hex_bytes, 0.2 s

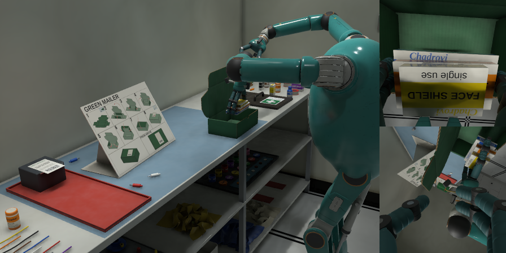R 262 404 2043, -62 47 -63, 78 47 -41, 34, tips 0 -26 145, 12 25 146, -12 25 147. L 202 594 1867, -14 99 10, 53 -1 85, 125, tips 0 75 145, 12 -67 147, -12 -67 146. Base. Camera 709, -1 34 94, 100 4 0

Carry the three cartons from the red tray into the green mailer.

8427818FC800800800BA08008008008008008008008008007E38379337F980C7FD1F9800800800800800800800800800800800800
